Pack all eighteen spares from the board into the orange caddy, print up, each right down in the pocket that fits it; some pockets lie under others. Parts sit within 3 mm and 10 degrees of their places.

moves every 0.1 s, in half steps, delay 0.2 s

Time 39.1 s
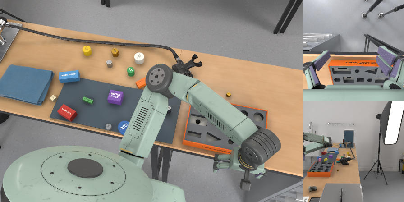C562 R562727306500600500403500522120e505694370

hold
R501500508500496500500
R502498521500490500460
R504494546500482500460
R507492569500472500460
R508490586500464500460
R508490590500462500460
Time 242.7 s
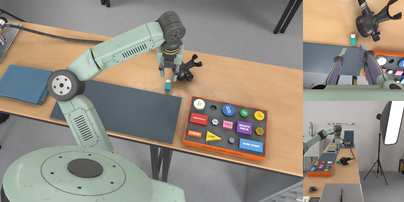C562 R510722395500600500599500488033e431684362

R500536500
R500518500
hold
hold
hold
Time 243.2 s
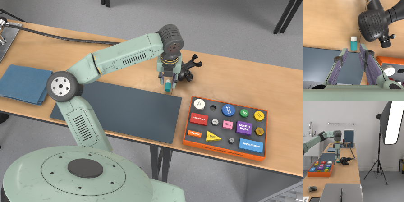C562 R511733395500600500599500488033e428689363

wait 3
R500510500
R502522499
R502534499500498500500
R502538499
R500536500
R500532500
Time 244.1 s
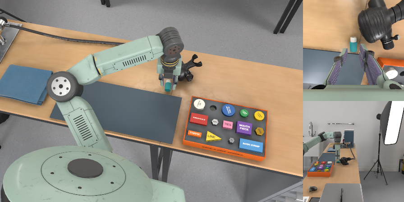C562 R511737395500600500599500489033e427690364

R500524500
R500514500
R500506500
hold
hold
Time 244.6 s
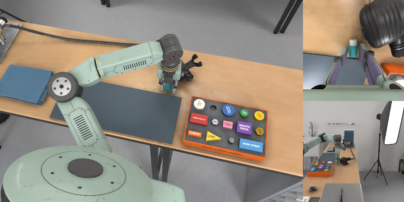C562 R511744395500600500599500489033e427693365

R500500500499500498482
hold
hold
hold
hold
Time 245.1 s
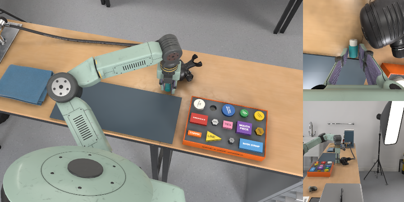C562 R511744395500600500599500489026e426694365

hold
R500496500500500500492
R500492500
R500488500
R500490500
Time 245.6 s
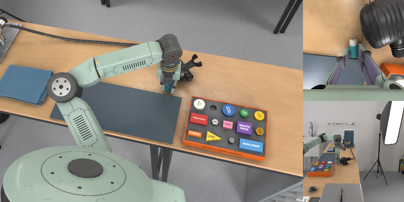C562 R511744395500600500599500489022e426694364

R500492500
hold
hold
hold
R487500505
